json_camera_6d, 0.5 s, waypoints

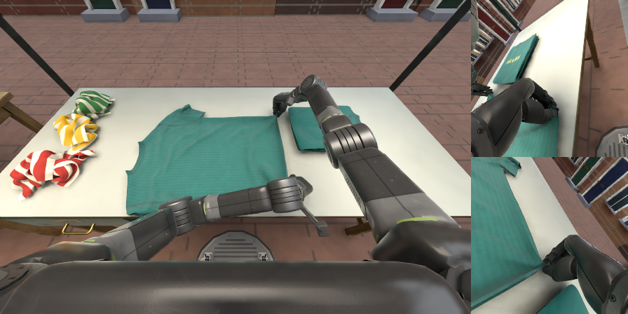R 208 -216 788, -2 53 85, -64 -66 40, 0, tips 15 38 125, 22 52 126, 4 48 126, -13 47 122, -27 49 109. L 203 148 547, 0 55 84, -79 52 -34, 0, tips 14 -38 125, 22 -52 126, 5 -51 127, -12 -48 122, -28 -49 109. Base. Head 0 54. Camera 1369, 0 -55 -83
{"right": {"position": [0.208, -0.216, 0.788], "rotation": [-0.765, 0.535, -0.358, -0.643, -0.656, 0.395], "gripper": 0.000, "thumb": [0.015, 0.038, 0.125], "index": [0.022, 0.052, 0.126], "middle": [0.004, 0.048, 0.126], "ring": [-0.013, 0.047, 0.122], "little": [-0.027, 0.049, 0.109]}, "left": {"position": [0.203, 0.148, 0.547], "rotation": [0.616, 0.657, -0.435, -0.787, 0.516, -0.337], "gripper": 0.000, "thumb": [0.014, -0.038, 0.125], "index": [0.022, -0.052, 0.126], "middle": [0.005, -0.051, 0.127], "ring": [-0.012, -0.048, 0.122], "little": [-0.028, -0.049, 0.109]}, "base": [0.000, 0.000, 0.000], "head": [0.001, 0.942]}

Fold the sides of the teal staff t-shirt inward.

{"right": {"position": [0.208, -0.211, 0.794], "rotation": [-0.766, 0.535, -0.357, -0.643, -0.655, 0.396], "gripper": 0.001, "thumb": [0.020, 0.072, 0.109], "index": [0.019, 0.033, 0.117], "middle": [0.005, 0.039, 0.120], "ring": [-0.013, 0.047, 0.122], "little": [-0.027, 0.049, 0.109]}, "left": {"position": [0.204, 0.155, 0.554], "rotation": [0.616, 0.656, -0.435, -0.787, 0.516, -0.336], "gripper": 0.042, "thumb": [0.015, -0.016, 0.123], "index": [0.021, -0.073, 0.125], "middle": [0.005, -0.077, 0.125], "ring": [-0.013, -0.074, 0.122], "little": [-0.028, -0.075, 0.110]}, "base": [0.000, 0.000, 0.000], "head": [-0.001, 0.941]}
